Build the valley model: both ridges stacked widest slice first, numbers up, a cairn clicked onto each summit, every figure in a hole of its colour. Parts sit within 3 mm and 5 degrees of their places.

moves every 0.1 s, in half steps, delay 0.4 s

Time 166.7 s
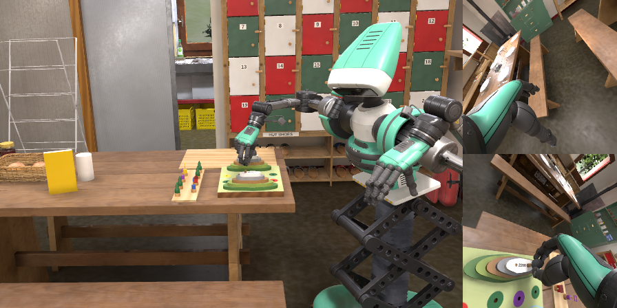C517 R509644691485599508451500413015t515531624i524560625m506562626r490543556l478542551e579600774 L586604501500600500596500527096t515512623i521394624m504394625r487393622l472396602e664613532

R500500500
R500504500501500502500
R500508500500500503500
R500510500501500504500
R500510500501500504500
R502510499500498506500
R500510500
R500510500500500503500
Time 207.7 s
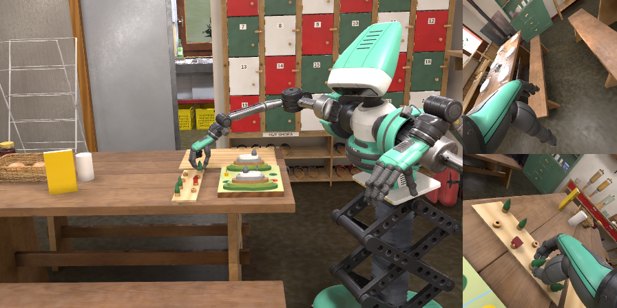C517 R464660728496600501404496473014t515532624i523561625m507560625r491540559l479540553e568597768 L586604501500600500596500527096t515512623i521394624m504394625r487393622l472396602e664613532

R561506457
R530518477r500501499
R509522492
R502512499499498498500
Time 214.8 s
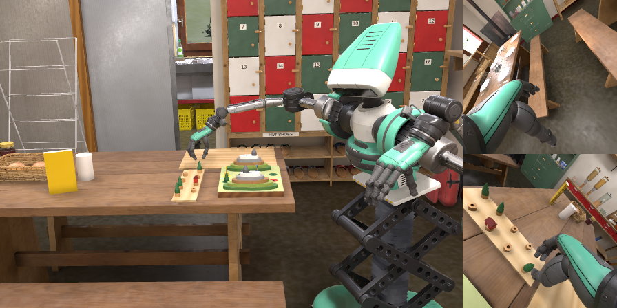C517 R458658753497600500404497473024t515528624i524566625m506566625r490541566l479539560e565597766 L586604501500600500596500527096t515512623i521394624m504394625r487393622l472396602e664613532

R501518502
R501516502
hold
R500502500
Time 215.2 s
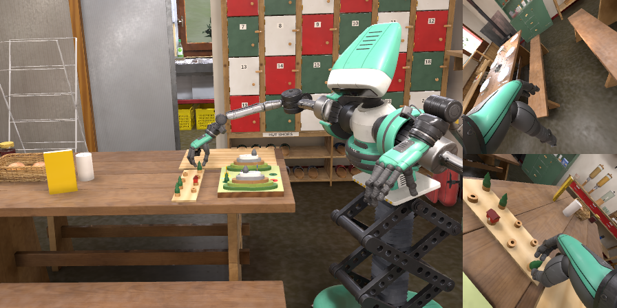C517 R458666753497600500404498473024t515528624i524566625m506566625r490541566l479539560e564598765 L586604501500600500596500527096t515512623i521394624m504394625r487393622l472396602e664613532

hold
R500500500
Rt500502500i500497500m500498500
Rt500504500i500495500m500496500
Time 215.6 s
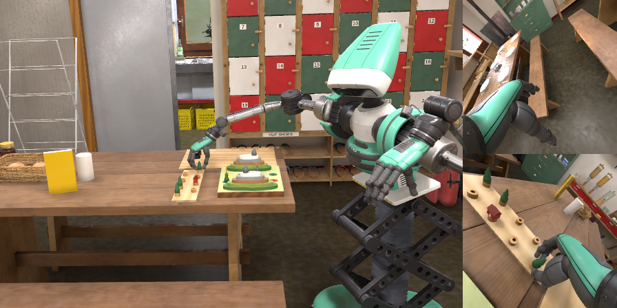C517 R458668753497600500404497473024t515528624i524566625m506566625r490541566l479539560e563599765 L586604501500600500596500527096t515512623i521394624m504394625r487393622l472396602e664613532

Rt500504500i500495500
Rt500504500i500494500m500496500
Rt500501500i500494500m500496500
Rt500499500i500499499m500495500
Rt500504499i499498499m500500499
Rt501510498i499497499m500499499r500500498l500500498
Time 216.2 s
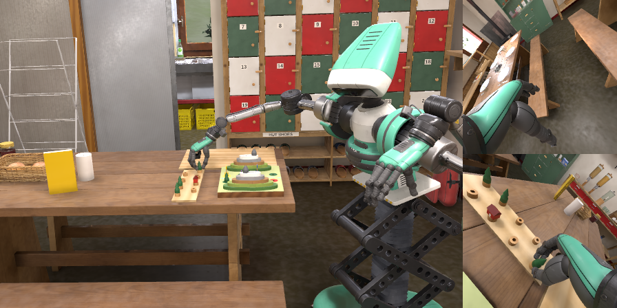C517 R458668753497600500404497473016t515531624i524561626m506562625r490541566l479539560e563599765 L586604501500600500596500527096t515512623i521394624m504394625r487393622l472396602e664613532

Rt501513497i499495499m500498499r500500497
Rt501509498l501500497
Ri499494498m500496498r500500497
Rr499500497l501501497
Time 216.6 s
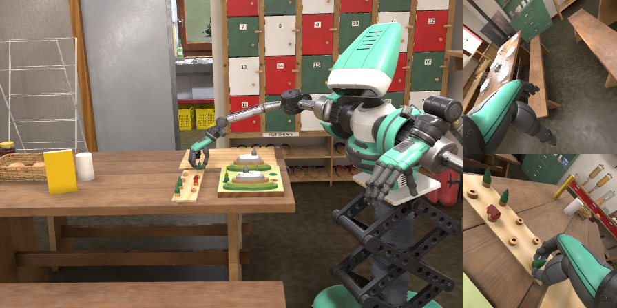C517 R458668753497600500404497473015t515530624i524560625m506561625r490541566l479539560e563599765 L586604501500600500596500527096t515512623i521394624m504394625r487393622l472396602e664613532

R500496500
R500482500t501509497r500500497l500500498
R503464500l500500498
R515440493r500501497l500500498
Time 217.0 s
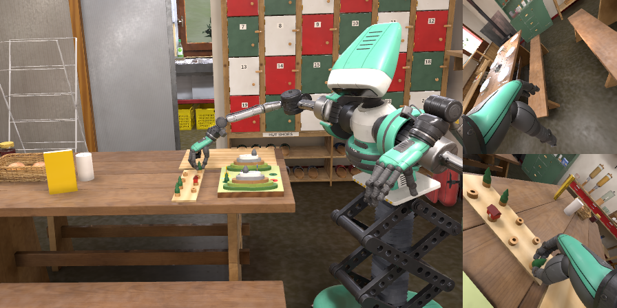C517 R458668753497600500404497473014t515532624i524560626m506561625r490541561l479540556e563599765 L586604501500600500596500527096t515512623i521394624m504394625r487393622l472396602e664613532

R531422484i499494498l500501498
R559418474t502510497l500501498
R586428462t502512497i499493498m500495498r500501499
R606452453500498500500r500501499l500501499
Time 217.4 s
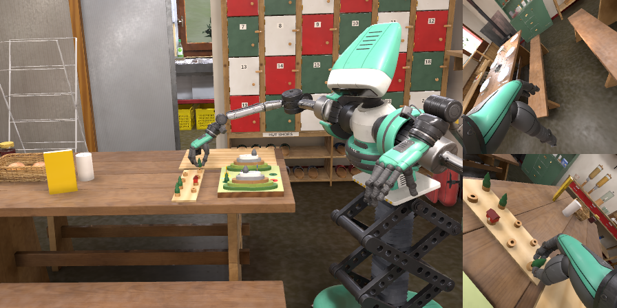C517 R459663753497600500404497473013t515532624i524560626m506561625r490541559l479540554e564598766 L586604501500600500596500527096t515512623i521394624m504394625r487393622l472396602e664613532

R615480448
R620504447r499501499e592546519
R617522446499500498500e587550510
R601548452e579542504
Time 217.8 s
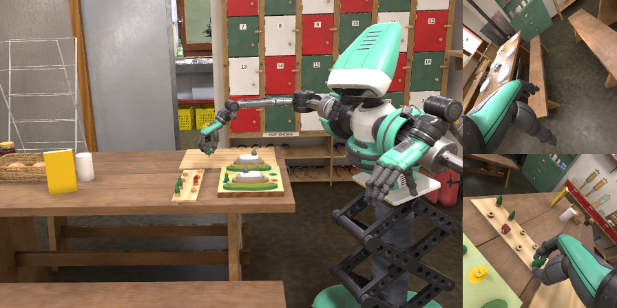C517 R476646745496600501404496473013t515532624i524559626m506561625r490542557l478541551e582602774 L586604501500600500596500527096t515512623i521394624m504394625r487393622l472396602e664613532

R578570463e562526500
R546562477e538512499
R518544490e516506500
R506524498
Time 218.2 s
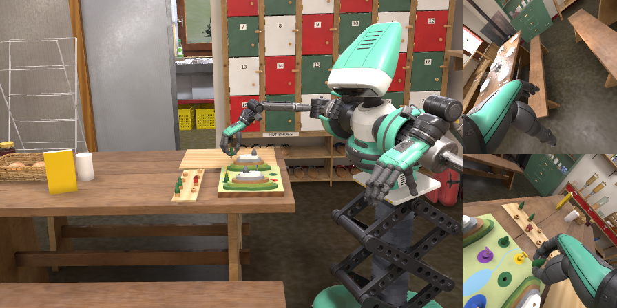C517 R499651734495600501404495473013t515532624i524559626m506561625r489543556l478542551e601612777 L586604501500600500596500527096t515512623i521394624m504394625r487393622l472396602e664613532

hold
hold
hold
R500500500
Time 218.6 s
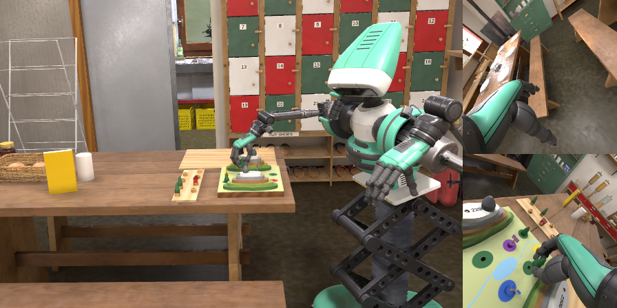C517 R505660731496600500404496473013t515532624i524559626m506561625r489543556l478542551e606613777 L586604501500600500596500527096t515512623i521394624m504394625r487393622l472396602e664613532

hold
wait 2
R500500500
R500504500
R498508501497500500500
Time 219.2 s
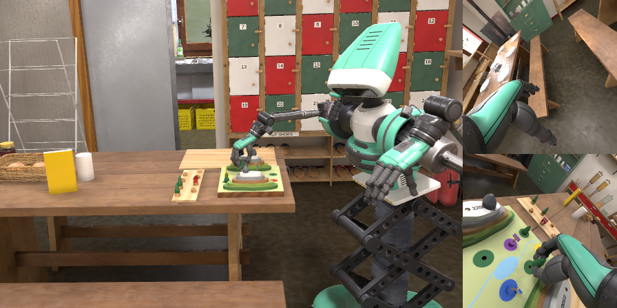C517 R506661731496600500404496473013t515532624i524559626m506561625r489543556l478542551e606614777 L586604501500600500596500527096t515512623i521394624m504394625r487393622l472396602e664613532

R498510501496500498500
R498510501
R498510501499500498500
R500510500499500498500
R500510500
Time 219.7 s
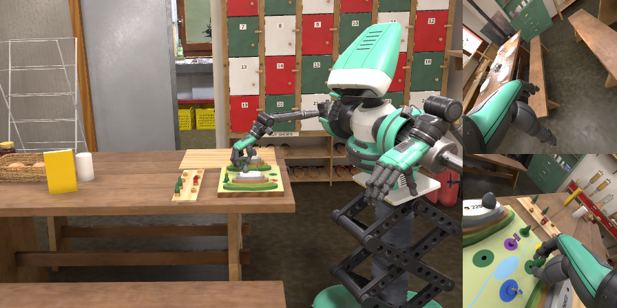C517 R505662731497600499404497473013t515532624i524559626m506561625r489543556l478542551e606613777 L586604501500600500596500527096t515512623i521394624m504394625r487393622l472396602e664613532

R500510500
R500510500
R500510500
R500512500
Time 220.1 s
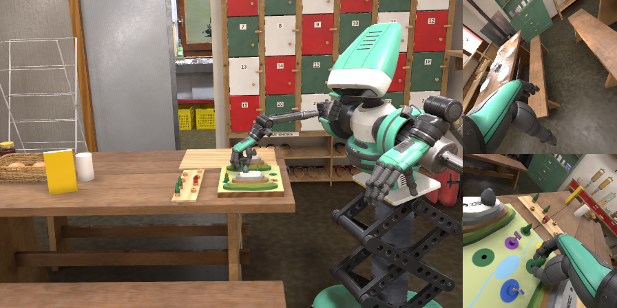C517 R505665731498600498404497473013t515532624i524559626m506561625r489543556l478542551e605613777 L586604501500600500596500527096t515512623i521394624m504394625r487393622l472396602e664613532

R500510500
R500508500
R500506500t503512497m500496499
R500500500
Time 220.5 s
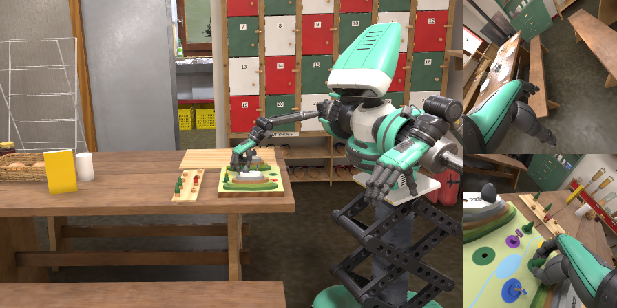C517 R505667731498600498404497473013t515532624i524559626m506561625r489543556l478542551e605613777 L586604501500600500596500527096t515512623i521394624m504394625r487393622l472396602e664613532

hold
hold
hold
hold
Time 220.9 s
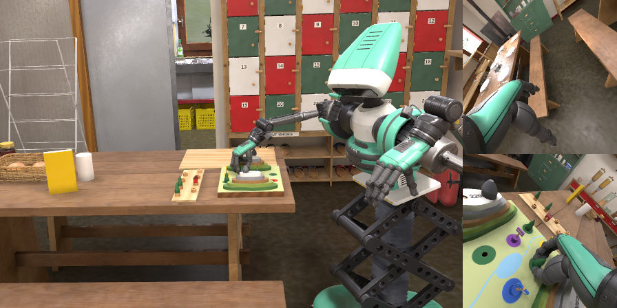C517 R505668731498600498404497473013t515532624i524559626m506561625r489543556l478542551e605613777 L586604501500600500596500527096t515512623i521394624m504394625r487393622l472396602e664613532

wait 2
Rt501505499i499497499m500498499
Rt500499500i500501500m500501500
hold
Rt500498500i500501500m500502500
Rt500498500i500502500m500502500
Rt500496500i500503500m500503500
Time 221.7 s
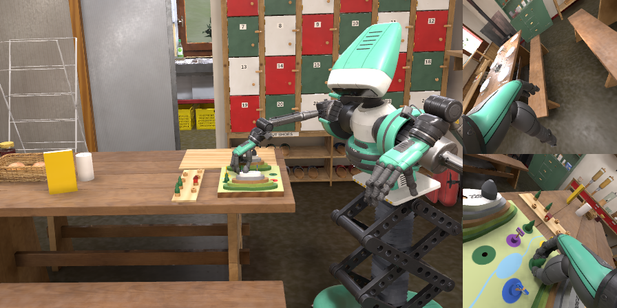C517 R505668731498600498404497473013t516532624i524560626m506561625r489543556l478542551e605613777 L586604501500600500596500527096t515512623i521394624m504394625r487393622l472396602e664613532

Rt500495500i500504500m500503500
Rt500495500
Rt500495500
hold
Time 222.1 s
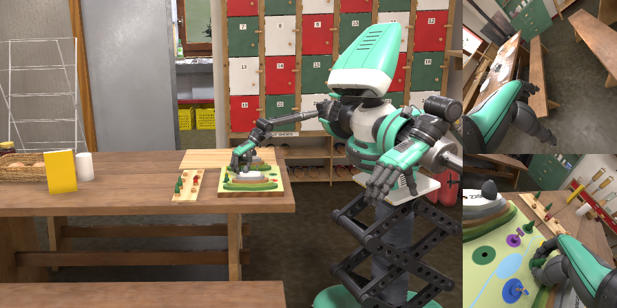C517 R505668731498600498404497473017t515530624i524562626m506563625r489543556l478542551e605613777 L586604501500600500596500527096t515512623i521394624m504394625r487393622l472396602e664613532

R500488500
R500472500
R491448495t500502500i500502499r500498502l500499501
R474426488500498500500t500503500i499501499r501497504l501498505
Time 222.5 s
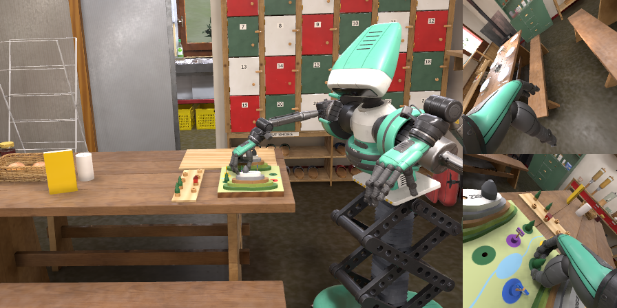C517 R505668731498600498404497473025t515526624i524565626m506566625r489543556l478542551e605613777 L586604501500600500596500527096t515512623i521394624m504394625r487393622l472396602e664613532

R445424475500494500500t500503500r500498506l500499503
R417440463500492500500l501498504
R397462456500492500500r500500503l501498503
R390478454501492502500r500500502
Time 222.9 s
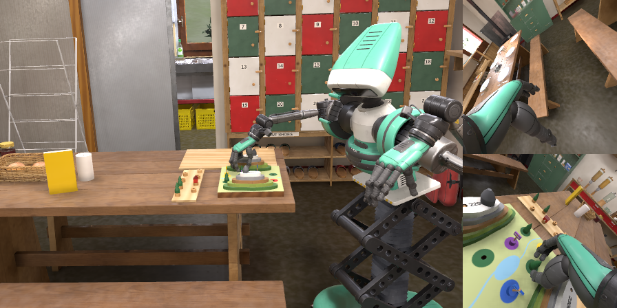C517 R504662731498600498404497473027t515524624i524566626m506566625r489542556l478542551e604612777 L586604501500600500596500527096t515512623i521394624m504394625r487393622l472396602e664613532

R389488452501492502500r500500502l500500502
R388494450501492502500r500500502e391452445
R388502450503492503500r500500502e395454431
R386504452503492503500l501501501
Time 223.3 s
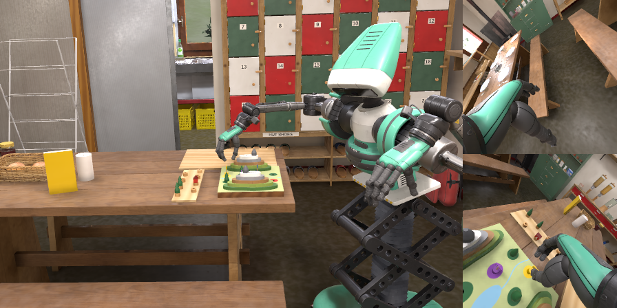C517 R488649724498600498405497468025t515527624i523567625m506566625r490540562l479539556e585604775 L586604501500600500596500527096t515512623i521394624m504394625r487393622l472396602e664613532

R390514454501492504500
R397524458501494504500
R423532471501496504500r500500501
R457534484
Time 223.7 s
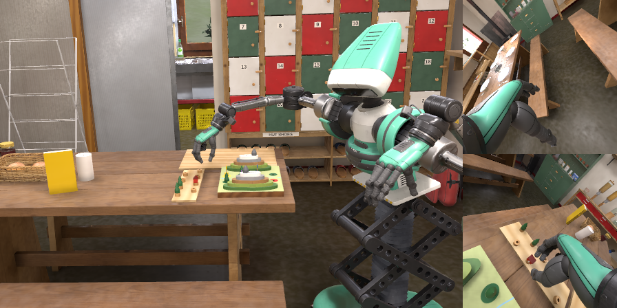C517 R461648712498600499408498461025t515527624i523567625m506566625r490540565l478539559e556592759 L586604501500600500596500527096t515512623i521394624m504394625r487393622l472396602e664613532

R483524496
R497512503501500502500
hold
hold
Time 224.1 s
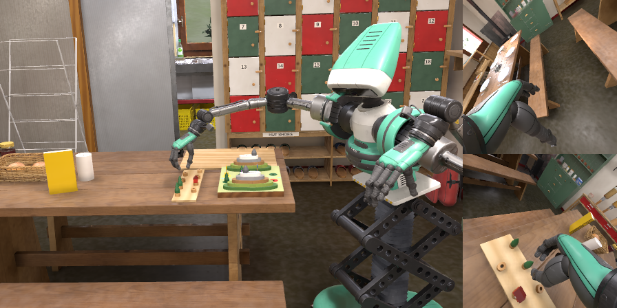C517 R442653704498600499410498457025t515527624i523567625m506566625r490540566l479539559e543595743 L586604501500600500596500527096t515512623i521394624m504394625r487393622l472396602e664613532

hold
hold
hold
R500498503
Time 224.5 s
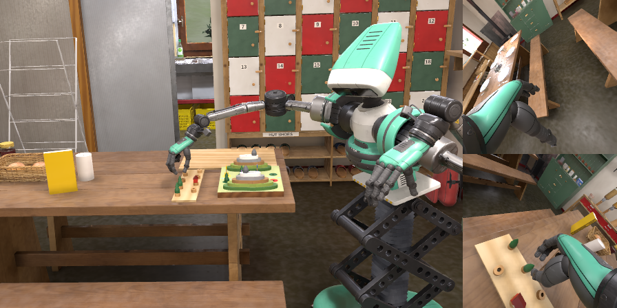C517 R441656704497600500410497457025t515527624i523567625m506566625r490540566l479539559e542595743 L586604501500600500596500527096t515512623i521394624m504394625r487393622l472396602e664613532

hold
R500498500
hold
hold
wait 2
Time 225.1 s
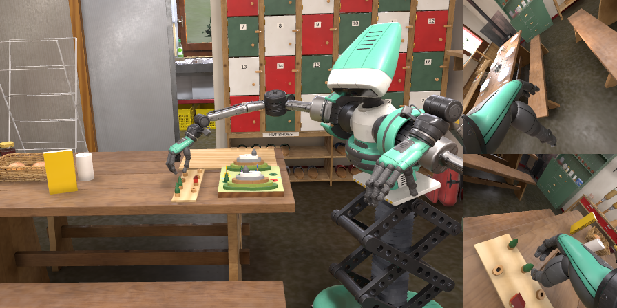C517 R441656704497600500410497457025t515527624i523567625m506566625r490540566l479539559e542595743 L586604501500600500596500527096t515512623i521394624m504394625r487393622l472396602e664613532

hold
R501510502
R500524503e497504497
R498538501e498506494
R499542498
R500538500
R501528502
R501518502
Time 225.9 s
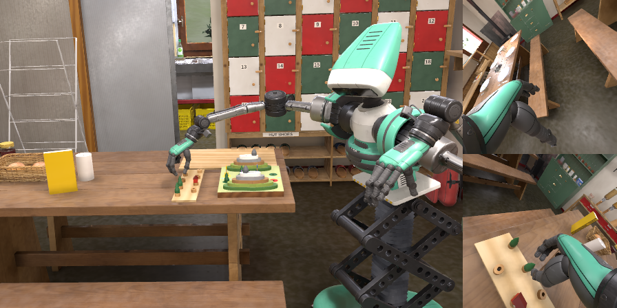C517 R441658704497600500410497457025t515527624i523567625m506566625r490540566l479539559e542596743 L586604501500600500596500527096t515512623i521394624m504394625r487393622l472396602e664613532

R500514500
R500508500
hold
hold
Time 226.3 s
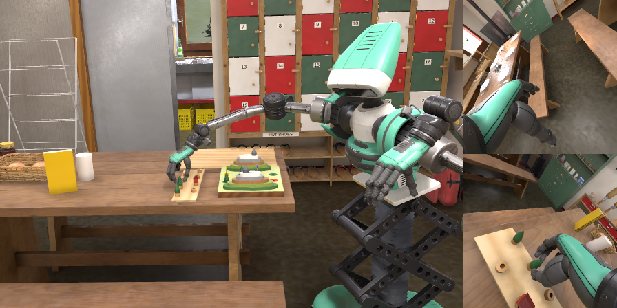C517 R441666704497600500410497457025t515527624i523567625m506566625r490540566l479539559e541599742 L586604501500600500596500527096t515512623i521394624m504394625r487393622l472396602e664613532

R500500500
Rt500502500i500498500m500497500
Rt500505500i500496500m500495500
Rm500495500
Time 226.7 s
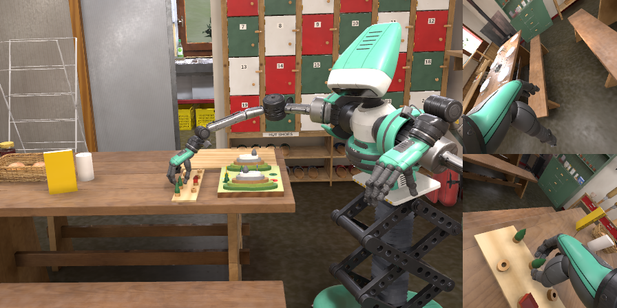C517 R441668704497600500410497457024t515527624i523567625m506566625r490540566l479539559e541600741 L586604501500600500596500527096t515512623i521394624m504394625r487393622l472396602e664613532

Rt499504500i500496500m500495500
Rt499499500i500496500m500499500
Ri500496500
Rt500504499i500500499m500497499
Rt501510498i500499499m500495498r500501498l500500499
Ri499498499r500500497l500500497
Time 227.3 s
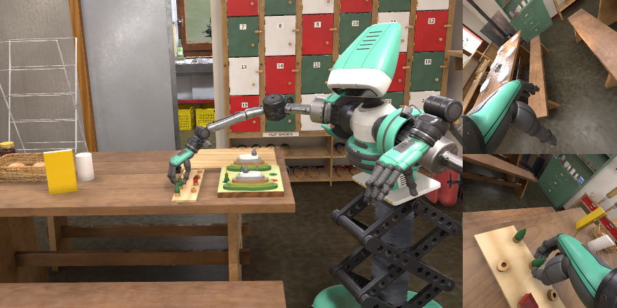C517 R441668704497600500410497457016t515531625i524562625m507561626r490540566l479539559e541600741 L586604501500600500596500527096t515512623i521394624m504394625r487393622l472396602e664613532

Ri499497499r500500497
R500496500i499496499m499495498r500500497
R500482500r500500497l501501498
R504464502r500500497l501501498
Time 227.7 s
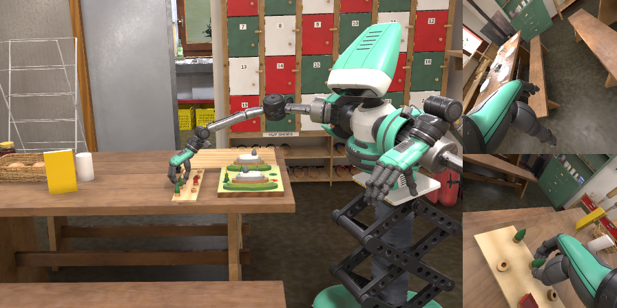C517 R441668704497600500410497457015t515531624i524561625m507560625r490540566l479540559e541600741 L586604501500600500596500527096t515512623i521394624m504394625r487393622l472396602e664613532

R524442506500496500500r500500497l500501498
R550430513500490500500t500508498r500500497l500500498
R579426523500486500500t500509497m500495498l500500498
R603436529499482498500t500510497i500495499m500494498r500501498l500501498e576482585
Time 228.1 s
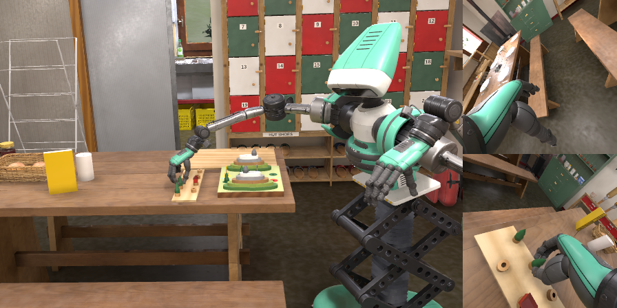C517 R441666704497600500410497457014t515532624i523561625m506560625r490540561l479540555e542598742 L586604501500600500596500527096t515512623i521394624m504394625r487393622l472396602e664613532

R618452532499478498500t501511497r500501498l500501498e589498584
R626470532499476498500
R630482534500476497500m500494497r500501499
R630492534500476497500
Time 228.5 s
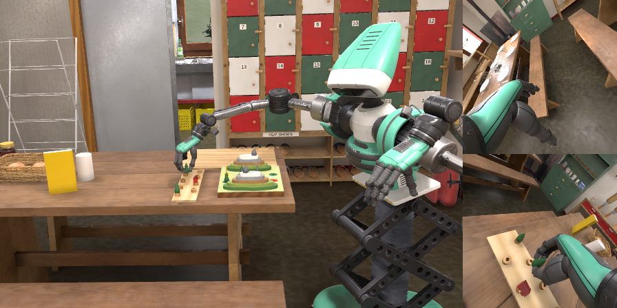C517 R453652707496600500413496450014t515532624i523561625m506560625r490540558l479541553e554593757 L586604501500600500596500527096t515512623i521394624m504394625r487393622l472396602e664613532

R630498534500476497500
R630502534500476497500r499502499e609552531
R630506534500476497500e615558521
R629510533497474497500e614556509
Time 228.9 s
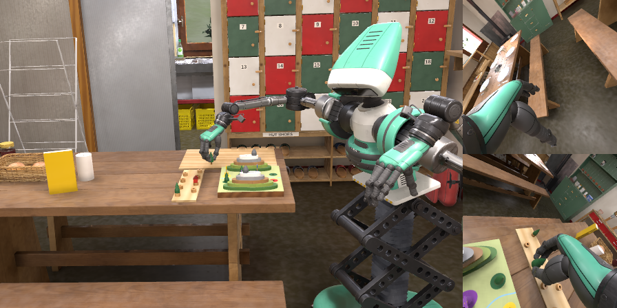C517 R480645714496600499423496437013t515532624i524561625m506560625r490541557l478542551e576599772 L586604501500600500596500527096t515512623i521394624m504394625r487393622l472396602e664613532

R628520534497476497500e617550496
R625530534500476497500e621548485
R615544531500478497500e613536476
R597554526500482497500e598528470
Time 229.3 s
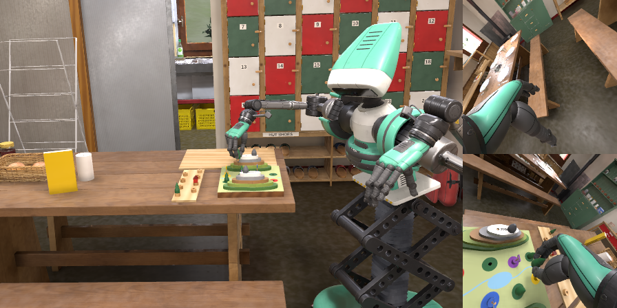C517 R504646720496600498433496426013t515532624i524561625m506559625r490543556l478542551e595608777 L586604501500600500596500527096t515512623i521394624m504394625r487393622l472396602e664613532

R563552515500488497500
R526540507
R507524502
hold
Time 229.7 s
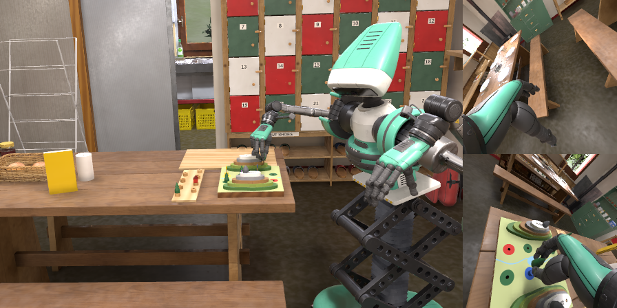C517 R533653728497600497448496415013t515532624i524561625m506559625r490543556l478542551e626620772 L586604501500600500596500527096t515512623i521394624m504394625r487393622l472396602e664613532

hold
R500500500
hold
hold
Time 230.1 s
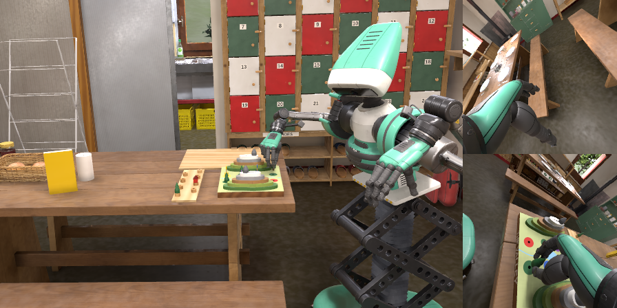C517 R539660729498600497451496413013t515532624i524561625m506559625r490543556l478542551e630620771 L586604501500600500596500527096t515512623i521394624m504394625r487393622l472396602e664613532

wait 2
R500500500
R500504500
R498508501
R498510501
R498510501
R498510501500500497500i498495498m500495498
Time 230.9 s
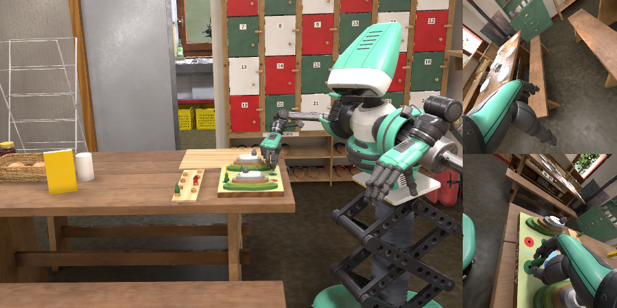C517 R539661729498600497451497413013t515532624i524561625m506559625r490543556l478542551e629620771 L586604501500600500596500527096t515512623i521394624m504394625r487393622l472396602e664613532

R498510501
R500510500
R500510500
R500510500
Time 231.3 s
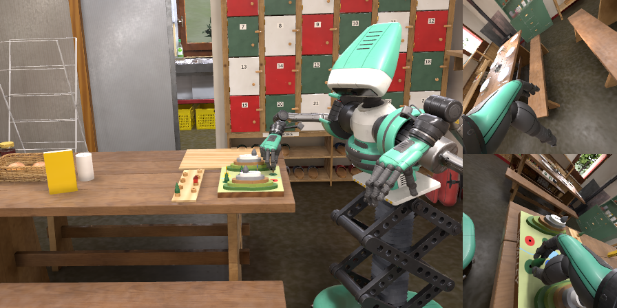C517 R539662729498600497451497413013t515532624i524561625m506559625r490543556l478542551e629620771 L586604501500600500596500527096t515512623i521394624m504394625r487393622l472396602e664613532

R500510500
R500510500
R500510500i499491497m500497499
R502508499
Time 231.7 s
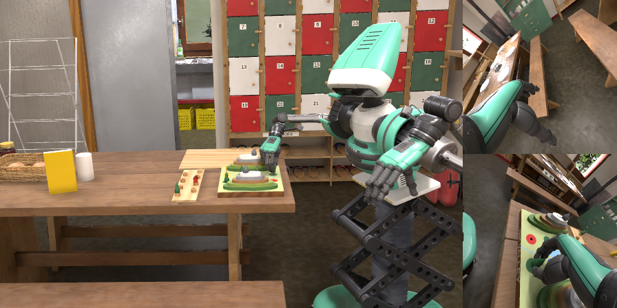C517 R539665730500600497451497413013t515532624i523561625m507559625r490543556l478542551e629620771 L586604501500600500596500527096t515512623i521394624m504394625r487393622l472396602e664613532

R503506500
Rt506507498e503506497
R502498499
hold
